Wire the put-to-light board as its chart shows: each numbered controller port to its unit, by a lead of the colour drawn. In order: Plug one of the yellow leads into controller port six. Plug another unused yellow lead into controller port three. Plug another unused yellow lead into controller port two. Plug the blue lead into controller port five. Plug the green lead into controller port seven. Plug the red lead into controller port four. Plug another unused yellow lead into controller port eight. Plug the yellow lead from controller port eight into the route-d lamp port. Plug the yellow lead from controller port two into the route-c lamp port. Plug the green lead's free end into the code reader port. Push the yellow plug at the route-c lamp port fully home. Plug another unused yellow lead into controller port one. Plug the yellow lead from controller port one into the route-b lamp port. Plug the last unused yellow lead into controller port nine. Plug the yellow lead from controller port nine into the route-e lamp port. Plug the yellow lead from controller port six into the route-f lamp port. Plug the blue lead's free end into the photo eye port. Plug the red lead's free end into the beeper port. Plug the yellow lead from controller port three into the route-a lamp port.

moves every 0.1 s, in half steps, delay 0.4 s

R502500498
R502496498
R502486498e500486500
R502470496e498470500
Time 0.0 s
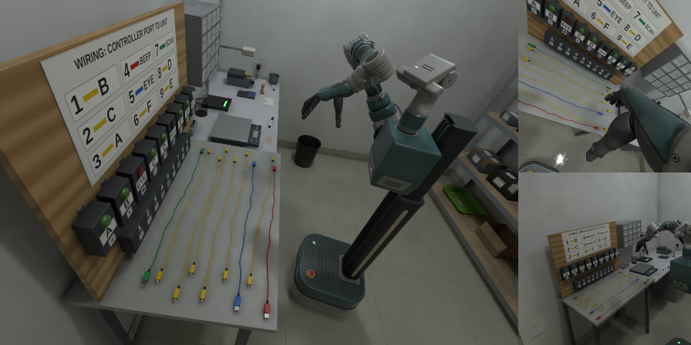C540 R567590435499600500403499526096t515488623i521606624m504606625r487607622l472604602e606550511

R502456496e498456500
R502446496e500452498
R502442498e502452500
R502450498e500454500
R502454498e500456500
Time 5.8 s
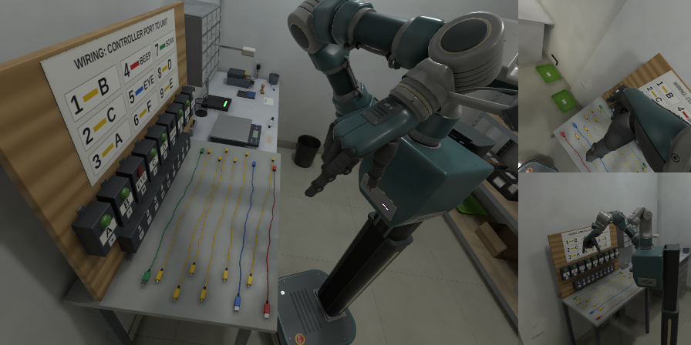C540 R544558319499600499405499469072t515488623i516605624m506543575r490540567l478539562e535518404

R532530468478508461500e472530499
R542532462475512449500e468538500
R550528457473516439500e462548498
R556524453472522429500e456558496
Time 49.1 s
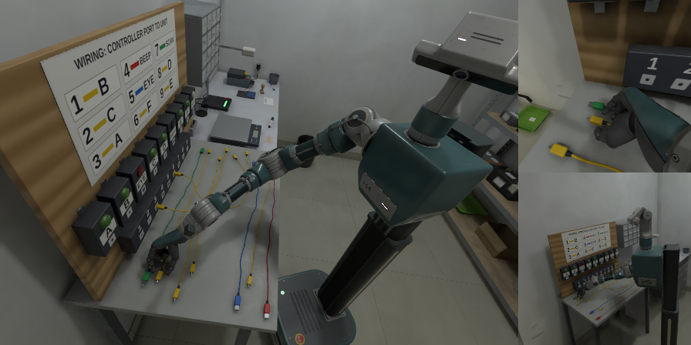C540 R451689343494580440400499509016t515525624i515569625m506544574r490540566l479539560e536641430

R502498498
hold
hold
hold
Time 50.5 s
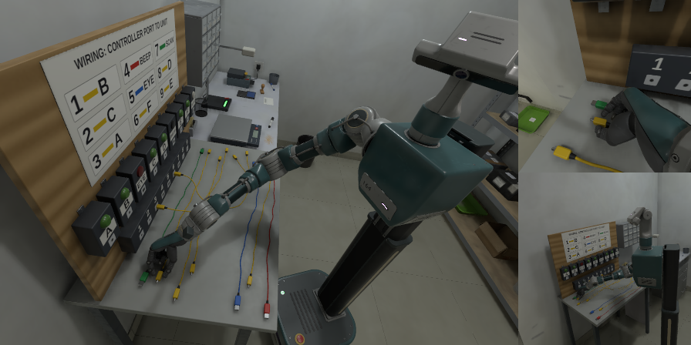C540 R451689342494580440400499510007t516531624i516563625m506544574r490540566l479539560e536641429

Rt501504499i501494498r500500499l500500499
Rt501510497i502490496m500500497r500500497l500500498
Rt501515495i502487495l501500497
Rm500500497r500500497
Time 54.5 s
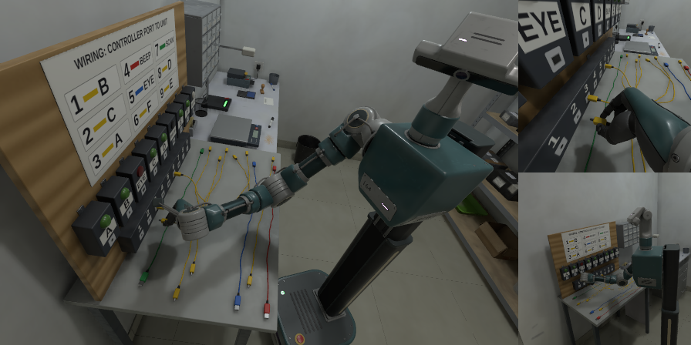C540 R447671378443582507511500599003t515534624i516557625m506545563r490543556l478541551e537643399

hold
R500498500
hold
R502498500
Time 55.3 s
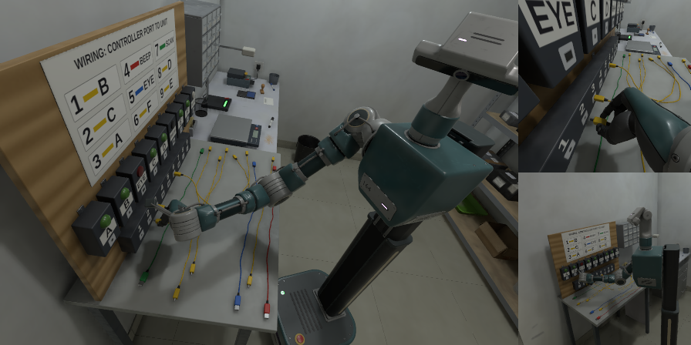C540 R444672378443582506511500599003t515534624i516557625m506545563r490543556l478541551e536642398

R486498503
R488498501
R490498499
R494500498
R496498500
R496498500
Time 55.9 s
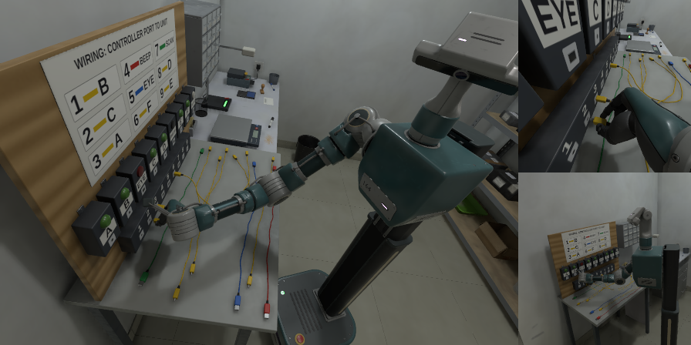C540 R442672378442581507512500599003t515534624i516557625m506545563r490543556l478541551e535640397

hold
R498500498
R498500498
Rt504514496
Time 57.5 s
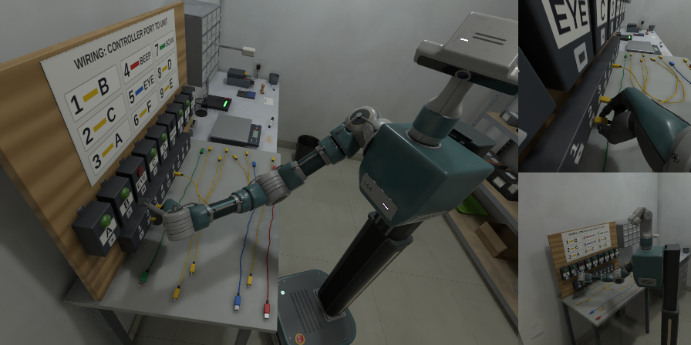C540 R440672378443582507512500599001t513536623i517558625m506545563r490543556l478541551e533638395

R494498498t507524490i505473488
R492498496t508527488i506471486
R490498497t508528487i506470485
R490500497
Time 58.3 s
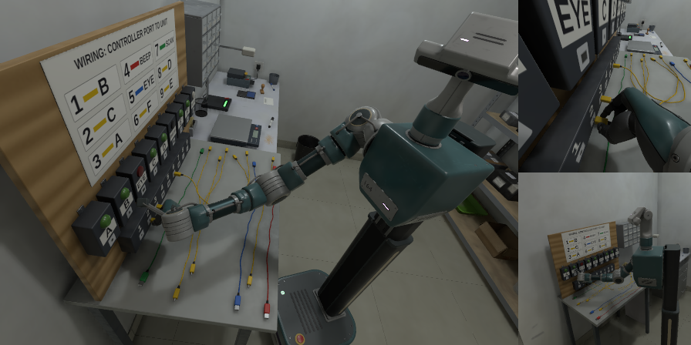C540 R440672378443582507512500599001t514536623i516559625m506545563r490543556l478541551e533638395

hold
R500498498t504514495i503483494
R502498498500500500500t500499500i500499500
Ri500501500
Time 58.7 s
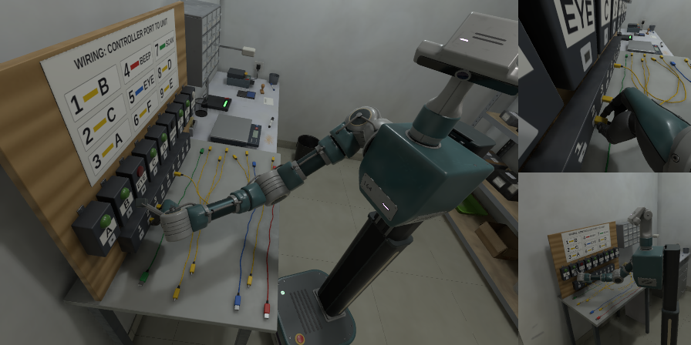C540 R439672378443582507512500599000t515537623i516559625m506545563r490543556l478541551e532637394

Rt500499500i500501500
Rt500499500i500501500
R506496500t500497500i499502500
R516482499t500490500i499509499m500498503r500498504l500500502
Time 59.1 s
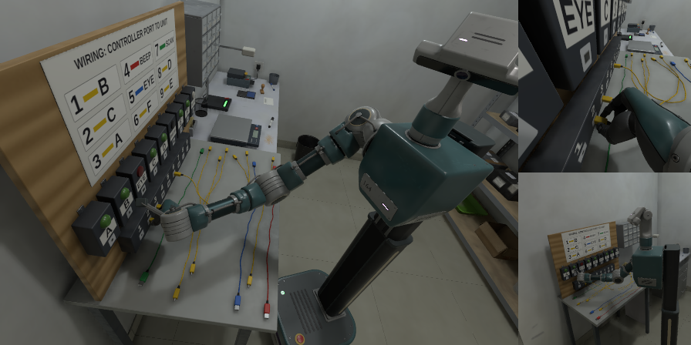C540 R439672377443582507512500599002t515535623i516560626m506545563r490543556l478541551e533638395

R530466496t500491501i499509499m500499503l500499503
R548454489500494502500i500506500m500499507r500498507l501498506e515520525
R561454483502488504500t500497501i500502500e524530533
R571468472502478506500l500500503
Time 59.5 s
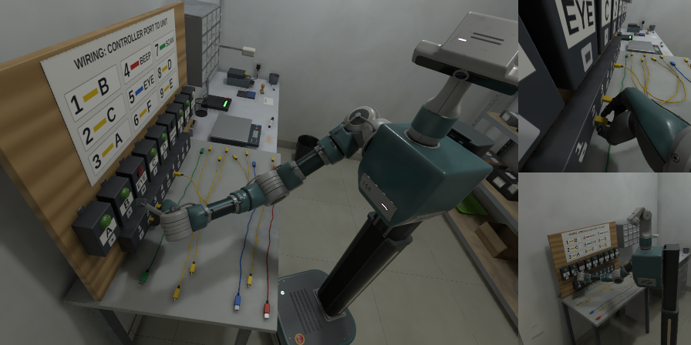C540 R440671377443582507512500599008t515531623i515564626m506545563r490543556l478541551e533638395

R576488462504468508500m500500502r500500502l500500502
R578500456505462512500m500500502r500500502l500500502
R576506456505462514500m500500502r500500502
R572506456507464514500m500500502
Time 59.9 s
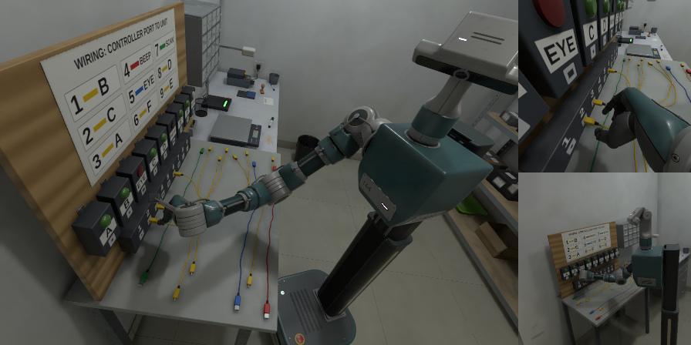C540 R449663375441581504506500600017t514524624i515570625m507544570r490541563l479539557e536642400

R572506456509464514500m500500502r500500501e538522544
R572506454509462512500m500500502
R572508456509462510500
R572508454506460506500
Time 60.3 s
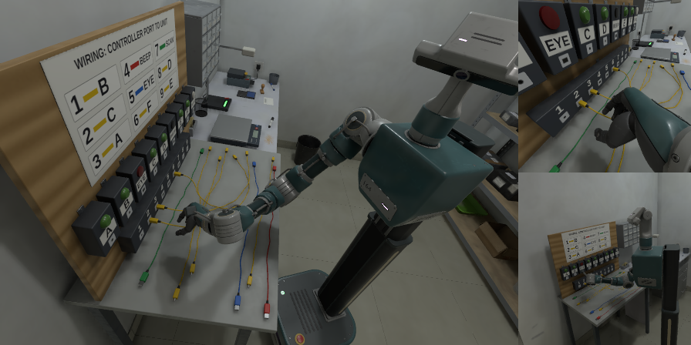C540 R465663365435575489478495597018t514524624i515570625m507543572r490541565l479539559e549653410

R570508454506460504500
R568508454506460498500e516504533
R564510457506462494500e510502530
R560510457503462490500e507500526
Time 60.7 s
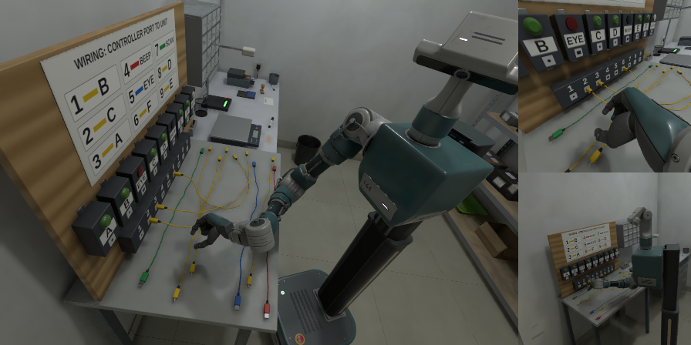C540 R480665356434571476454487588018t514524624i515570625m507543574r490541566l479539559e556657418

R560512457501462488500e509500524
R560512457499462486500e507498522
R558514457499462486500e503498520
R556512457499462486500
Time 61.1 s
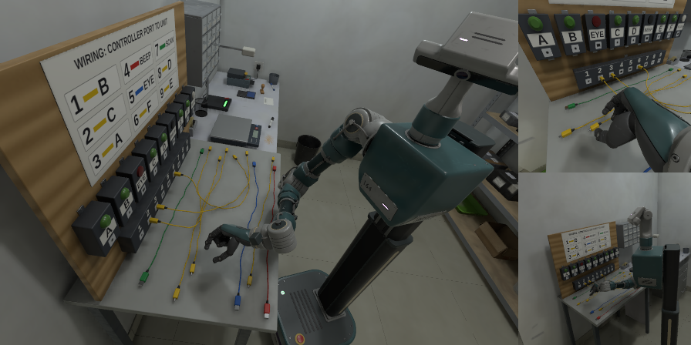C540 R493667346445575462431486571018t514524624i515570625m507543574r490541566l479539559e559657424

R558512457497462488500
R558510457497462490500
R556512459498462492500
R544516468500466496500e493492518
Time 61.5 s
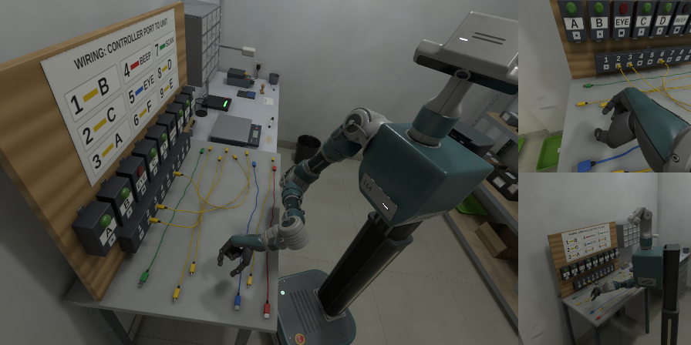C540 R505670337465579450414493550018t514524624i515570625m507543574r490541566l479539559e560657427

R531522478500472498500e491490522
R515522489500482500500e493490520
R506522496498488500500e495494518
R502516498498492500500e497496514
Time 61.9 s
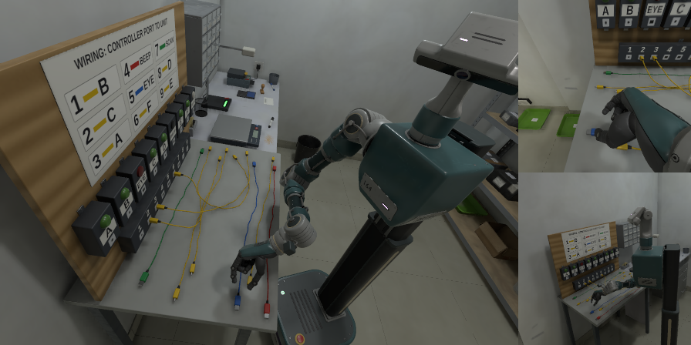C540 R516673329483580442404499527018t514524624i515570625m507543574r490541566l479539559e560656430

R500510500500494500500
hold
R502502498
hold
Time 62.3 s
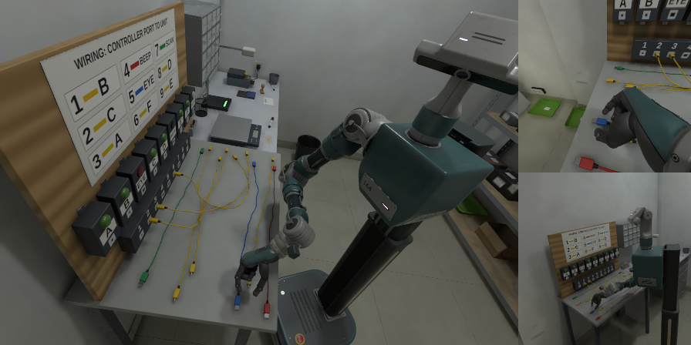C540 R518677328489580440401499517018t514524624i515570625m507543574r490541566l479539559e559655434

hold
hold
R492512498500496500500
R480524497500490500500
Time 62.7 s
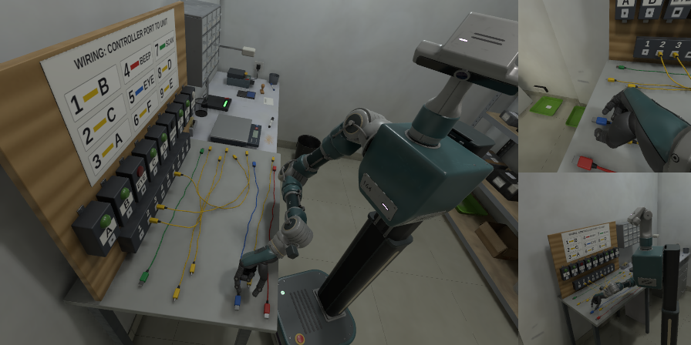C540 R518678328490580440401499515018t514524624i515570625m507543574r490541566l479539559e559655434

R472534497500488500500
R474534497500488500500
R484534497500492500500
R492528498
R500520500500498500500
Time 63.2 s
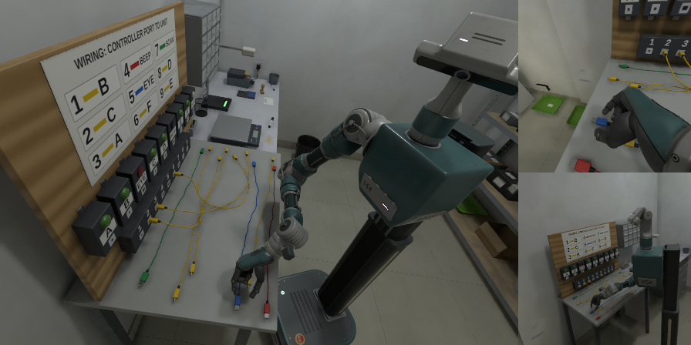C540 R515682327493580440401499510018t514524624i515570625m507543574r490541566l479539559e557654436

R502512500
R502508500
hold
R502502498
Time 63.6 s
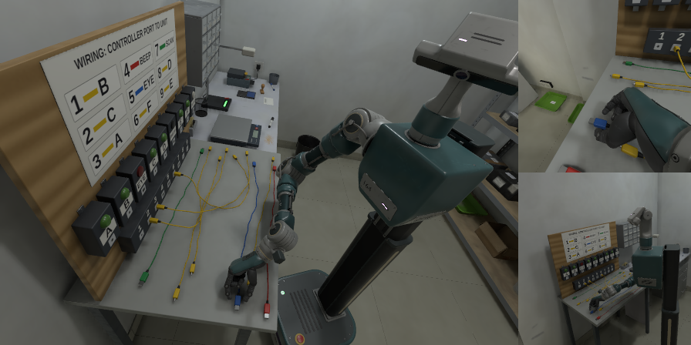C540 R512688327496580440400499506018t514524624i515570625m507543574r490541566l479539559e557653437

hold
hold
hold
Rt500505500i500495500
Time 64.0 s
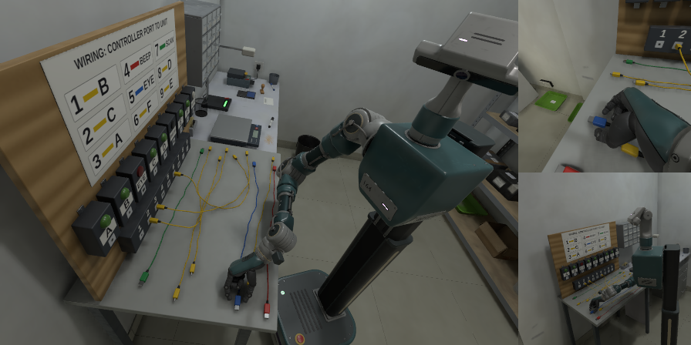C540 R512689327496580440400499506018t514524624i515570625m507543574r490541566l479539559e557653437

hold
Rt500505500i500495500
Rt500505500i500495500
Ri500495500
Rt500504500i500495500
Rt500505500i501495500
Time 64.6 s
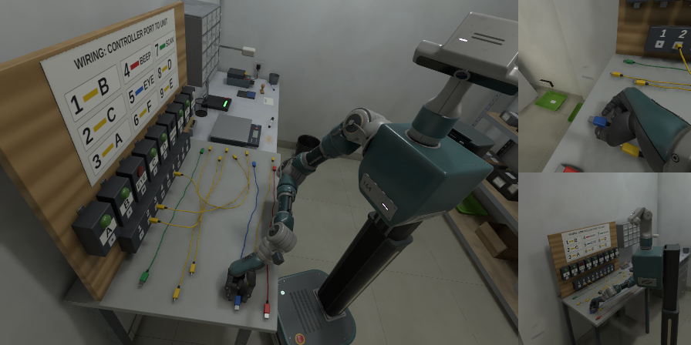C540 R512689327496580440400499506011t515529624i515566625m507543574r490541566l479539559e557653437

Rt500501500i500498500
Rt501506498i501494498m500500499r500500499
Rt501511496i502488496m500500497r500500497l500500497
Rt501515495i502486495l501500497
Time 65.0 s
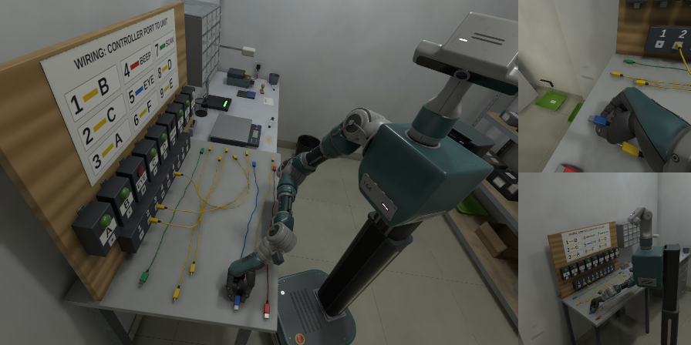C540 R512689327496580440400499506005t515532625i515562626m507543574r490541566l479539559e557653437

Rm500500497r500500497
Ri502486495m500500497r500500497l501501498
Rt502514496m500500497l500500498
R502492500m500500497r500500497l500500498e492494502
R502478500m500500497r500500497l500500498e488492503
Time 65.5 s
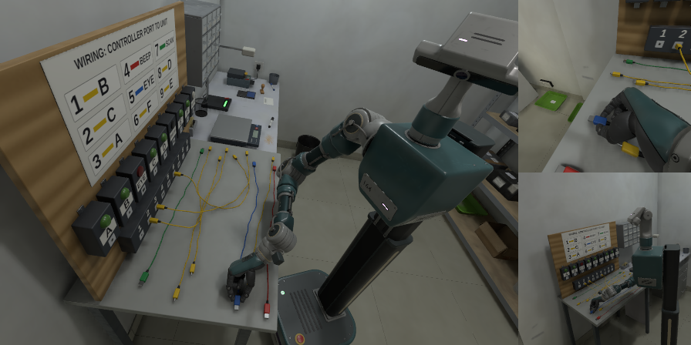C540 R512689327496580440400499506003t515533624i515560625m507543571r490541563l479539557e557653437

R496464508500504500500e488492507
R489456523500512500500m500500497r500501497l500501498e493492512
R478460545502522500500
R467470564502532500500
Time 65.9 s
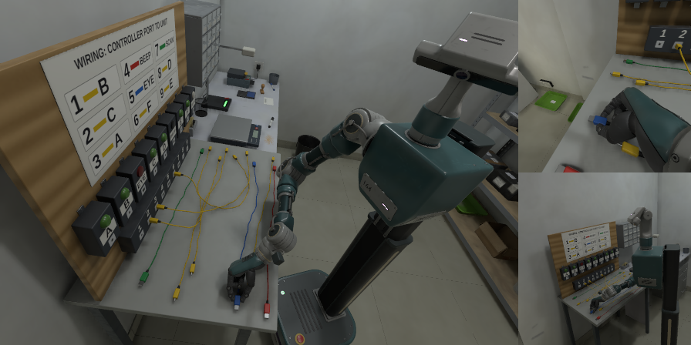C540 R512688327496580440400499506003t515533624i516560625m507544568r490540560l479540554e556653437

R460482576504536502500m500501498r499501499l500501499
R458484578504538502500e511496523
R458484578504540504500e507494520
R458484578504540504500e507496518
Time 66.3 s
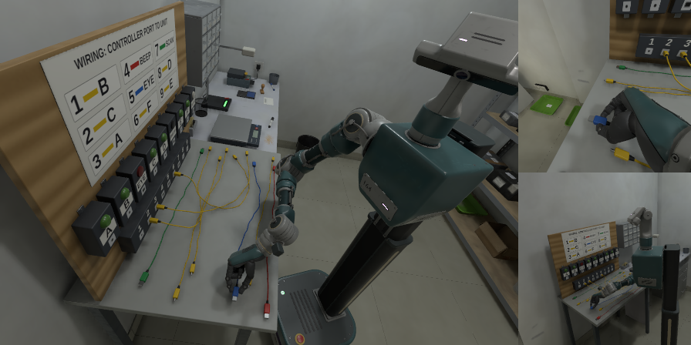C540 R508680334490580441401499516003t515533624i516560625m507544565r490541557l479541552e556651440

R458484578504540504500e507496514
R458484576504540504500e505496512
R458484576504540506500e503496510
R458486576504540504500e500496508
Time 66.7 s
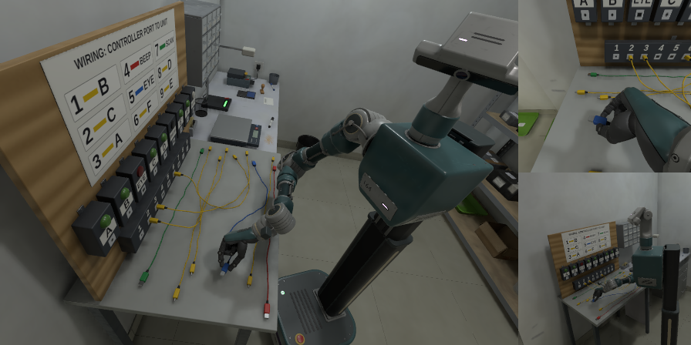C540 R499677350473581448410497543004t515534624i516560625m507545563r490542556l478542551e558651445

R458484578502540504500e498496506
R458484576500540502500e496496504
R458484576500538502500e494496502
R458484574498538500500e492496500
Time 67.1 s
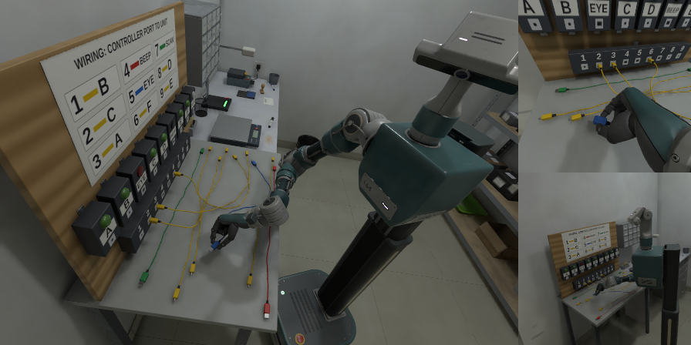C540 R490674365460581457423495563004t515534624i516560625m507545563r490542556l478542551e559650446

R458484574498540500500e490496497
R460486574498540498500e486496493
R460484572498540498500e482494493
R458484572498540498500
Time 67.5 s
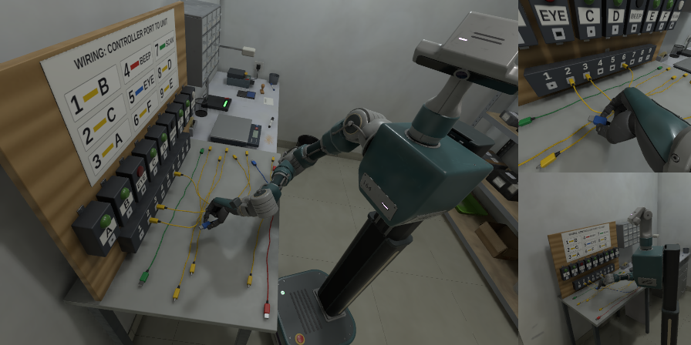C540 R480671383447580472445494584004t515534624i516560625m507545563r490542556l478542551e558649448

R458486572496540498500
R458490574496540496500
R458496574498538496500
R456504570500538498500e469488486
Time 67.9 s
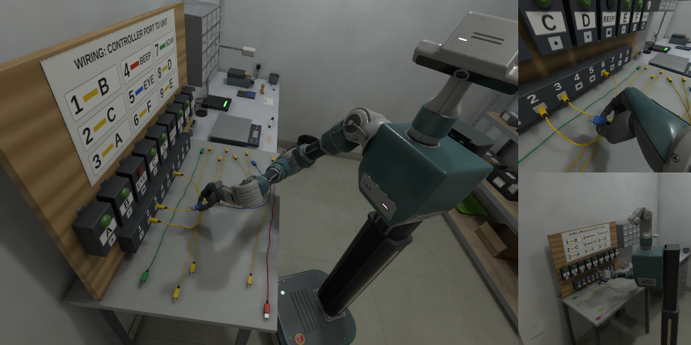C540 R471668399443581486471496596004t515534624i516560625m507545563r490542556l478542551e555648446

R453514557500532498500
R450518539500520500500
R455518520500510500500
R466512508
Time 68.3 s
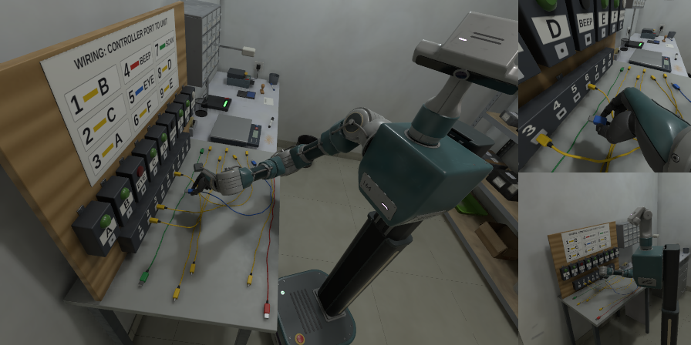C540 R462667413443582497495499600004t515534624i516560625m507545563r490542556l478542551e551647443

R480508501
R488504499
R494502500
hold
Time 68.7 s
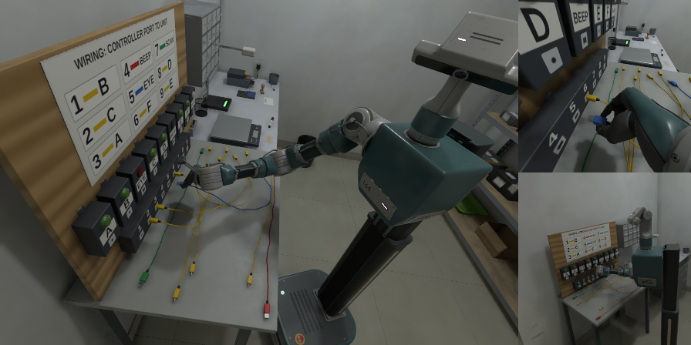C540 R451671423444583507511500599004t515534624i516560625m507545563r490542556l478542551e544645438

R500498500
hold
hold
R502498498
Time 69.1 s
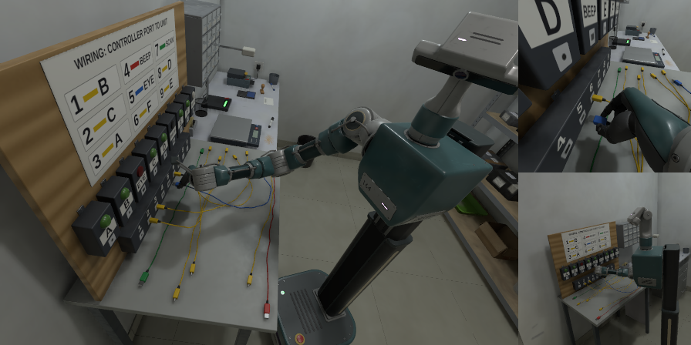C540 R449672423444583507511500599004t515534624i516560625m507545563r490542556l478542551e543644437

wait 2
R496498498500498500500
R490498499500496502500
R486498499500496502500
R486498501
R488498499500498500500
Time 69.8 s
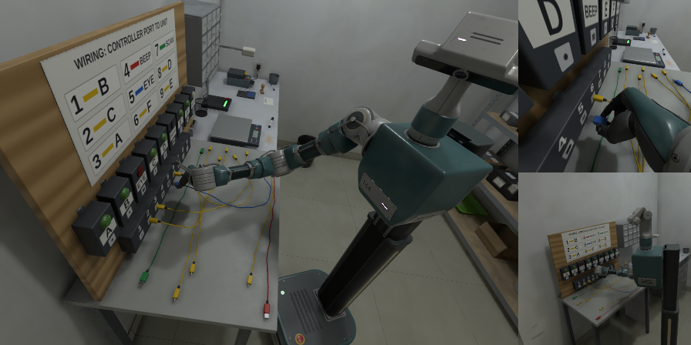C540 R448672423444582506511500599004t515534624i516560625m507545563r490542556l478542551e543644437

R492500498
R496498498
R496498498
hold
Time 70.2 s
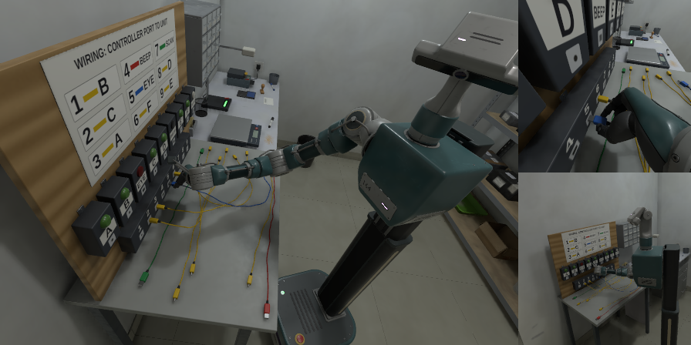C540 R445672423443582505509500600004t515534624i516560625m507545563r490542556l478542551e542643436

hold
hold
R500498498
hold
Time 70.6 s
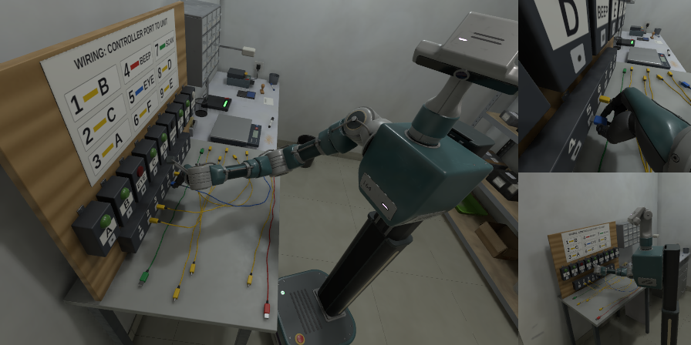C540 R444672423443582505508500600004t514534624i516560625m507545563r490542556l478542551e541643436

hold
R498498496t504520492i504480492r500501500
R496500496t504523491i504477491
R496500496t504524491i504477490r500501499
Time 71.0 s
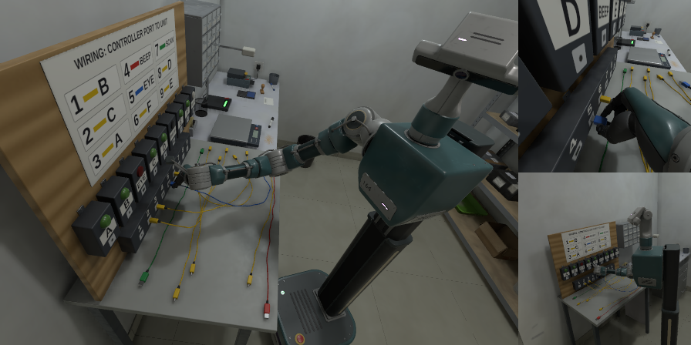C540 R444672423443582505508500600004t514534624i516560625m507545563r490542556l478542551e541643436

R494498496i504476490
R494498496
R492500496t505522491
R494500496
hold
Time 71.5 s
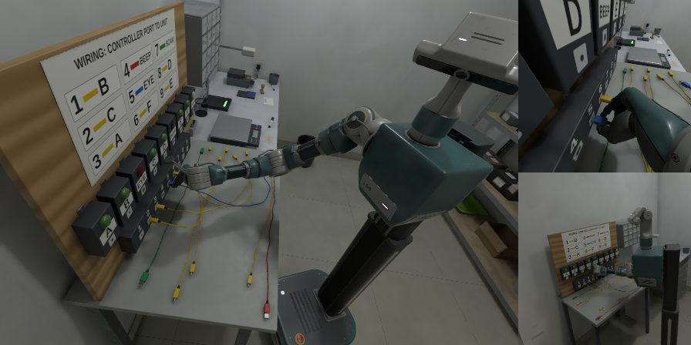C540 R444672423443582505509499600003t515535624i517561626m507545563r490543556l478542551e541643435

hold
R492498496t506528488i506470486
R490498495t506529487i506469485
hold
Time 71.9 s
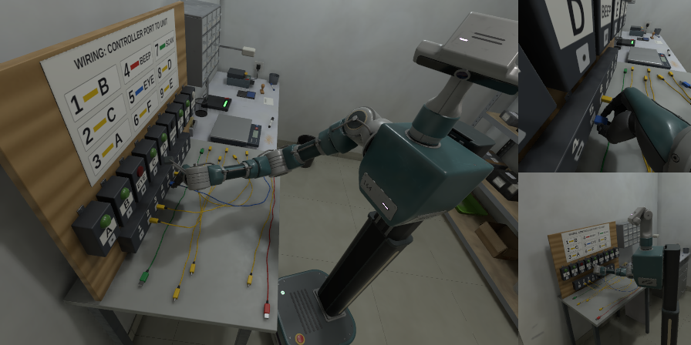C540 R443672423444582505509499600003t514535624i515561625m507545563r490543556l478542551e540643435

hold
hold
R496498496t503515495i503483494
R502498498500500500500t500499500i500499500
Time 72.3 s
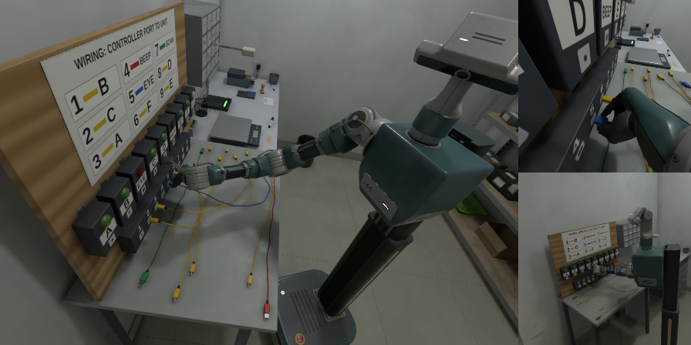C540 R443672423444582506509499600002t514535624i516561625m507545563r490543556l478542551e540643434

Ri500501500
R502500498500500502500t500498500i500501500
R510502497501498512500t500498500i500501500e513504515
R520504499501498522500t500497500i500501499
R526506501501498528500t500497500i500502499
R524506499502498530500
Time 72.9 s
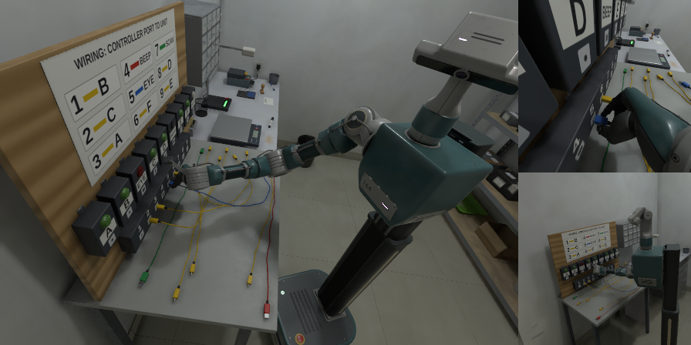C540 R443672422444583506509499600005t514534624i515563626m507545563r490543556l478542551e540643434

R522506499502498530500t501498500i500501500m500500502r500499502l500499501
R520506499501500528500m500499506r500498504
R514502499501500518500m500498507r500499503l501498505
R506500500500500508500t501499500m499499506r500499506l501499504
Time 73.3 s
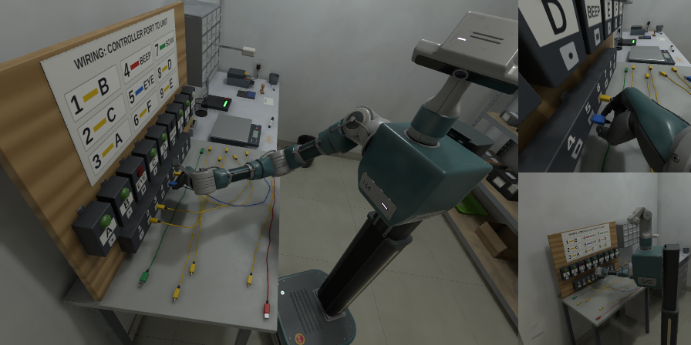C540 R445673422432573506508500600009t514531624i515565625m507545563r490543556l478542551e547646439

R502498500t501499501m499501504r500499505
Rm499501503r500500504l500500502
Rt500501500i500498500m500500504r500500504l500499504
Rt500505500i500496500
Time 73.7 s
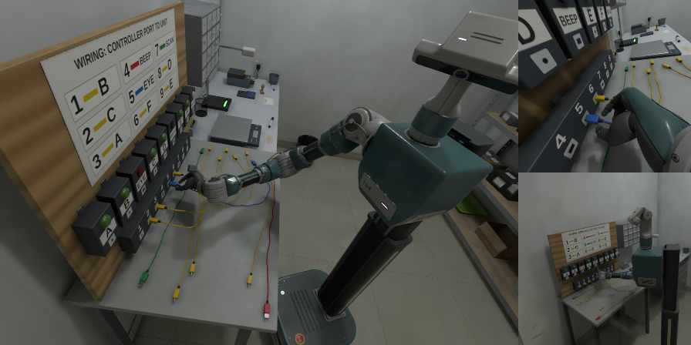C540 R448673423421561506507500600010t514530624i515566625m507543569r490541559l478540554e552648442

R502496500i500496500
Rt500504500i500495500
Rt500504500i500495500
Rt500504500i501495500
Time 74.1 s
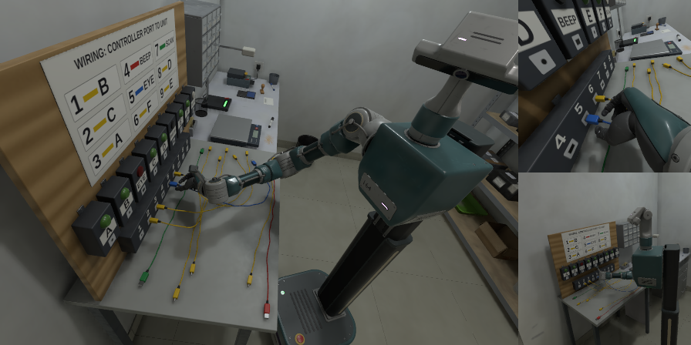C540 R448674423421561506508500600010t515529624i515565625m506543573r490541565l478539558e552648442

Rt500504499i500496499m500500499r500500499
R498498498t501513496i502487496m500500497r500500497l501501498
R496498498t502521492i503480492
R494498496t502512496i502489496m500500497r500500497l501501497
